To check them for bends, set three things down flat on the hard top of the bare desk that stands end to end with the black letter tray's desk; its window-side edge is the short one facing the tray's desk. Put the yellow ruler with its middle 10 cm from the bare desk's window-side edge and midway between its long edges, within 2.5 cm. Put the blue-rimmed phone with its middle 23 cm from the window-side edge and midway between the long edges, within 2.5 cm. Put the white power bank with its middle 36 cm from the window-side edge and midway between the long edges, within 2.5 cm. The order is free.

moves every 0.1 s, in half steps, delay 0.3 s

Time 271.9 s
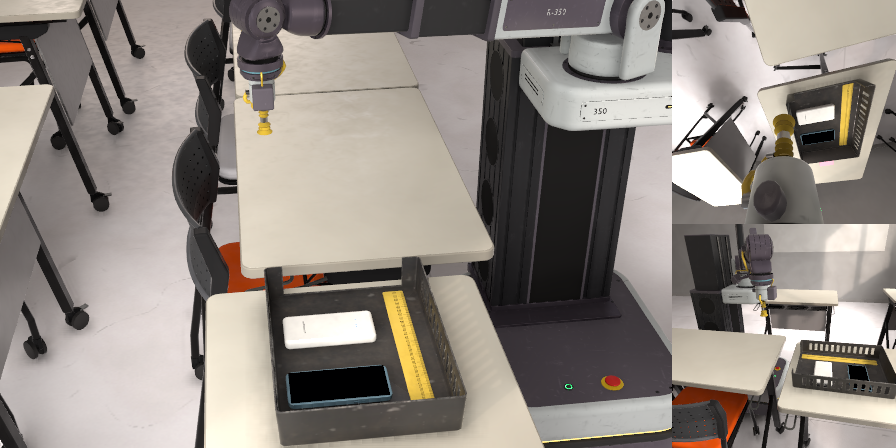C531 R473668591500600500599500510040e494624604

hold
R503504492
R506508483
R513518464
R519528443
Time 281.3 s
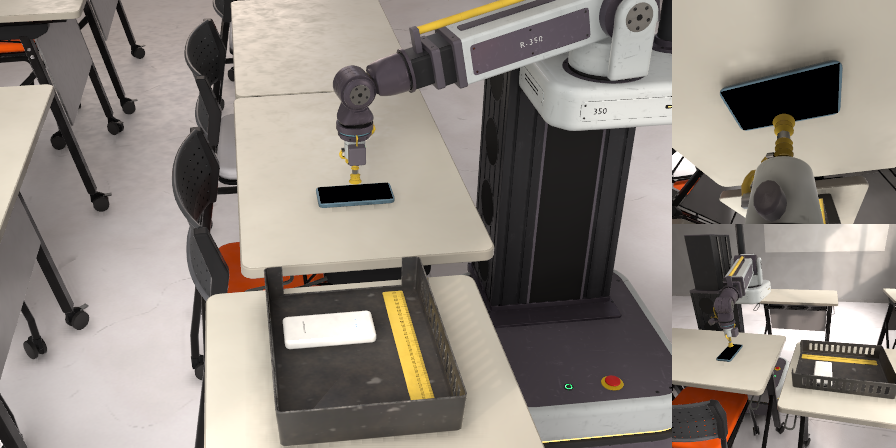C531 R510721649500600500599500510040e534668656

R516474391
R516480387
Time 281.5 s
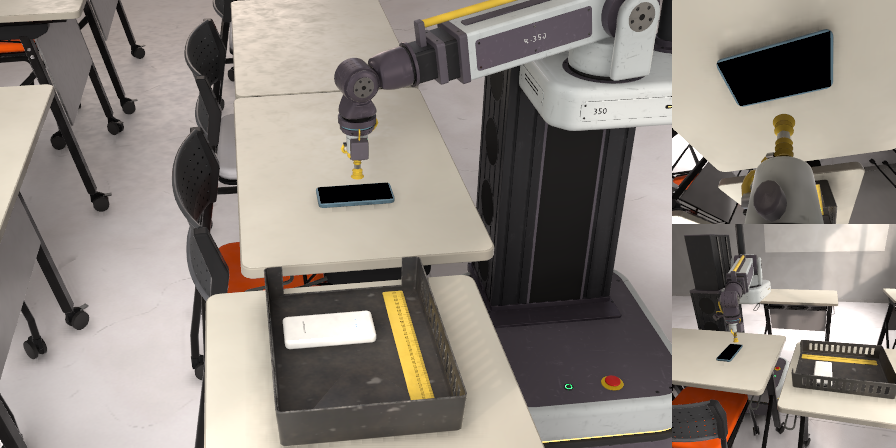C531 R512715640500600500599500510040e535664649

R516486387
R516488387
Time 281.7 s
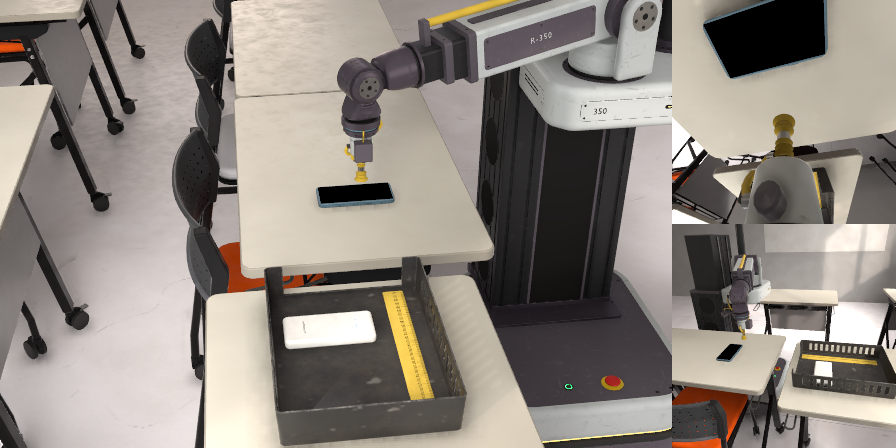C531 R513713632500600500599500510040e535662644

R516492387
R516496387
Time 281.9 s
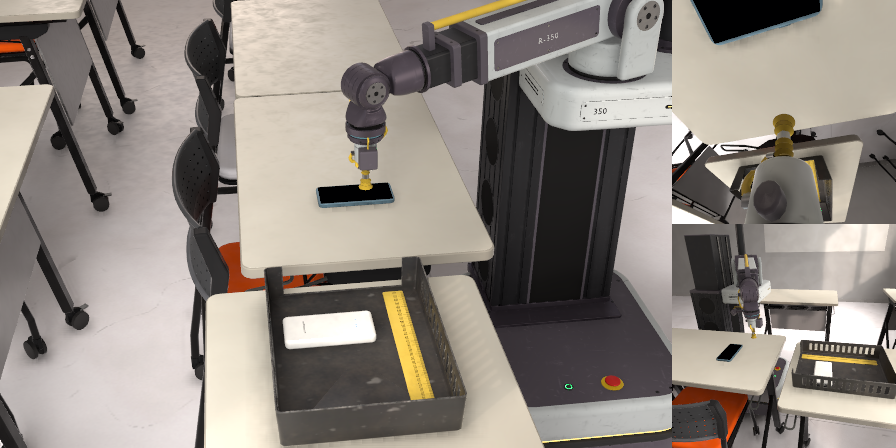C531 R515711618500600500599500510040e536660630

R516498387
R516498387
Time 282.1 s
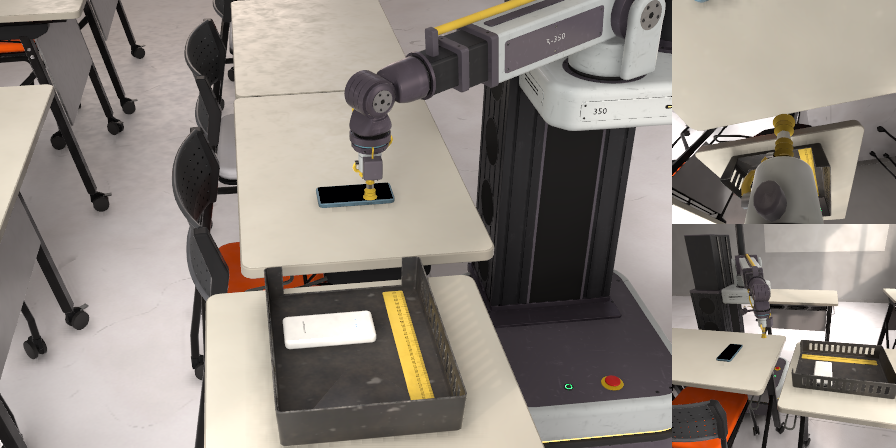C531 R516710606500600500599500510040e537659620

R516498387
R516500387
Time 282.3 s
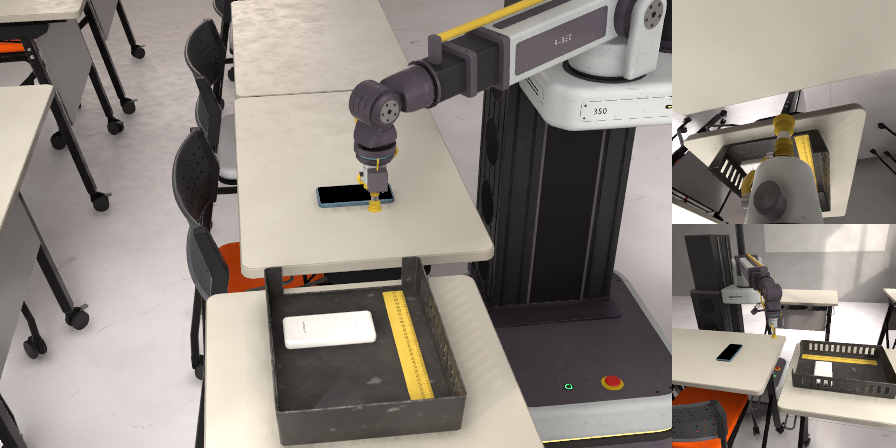C531 R518710595500600500599500510040e537659610

R516500385
R516500387
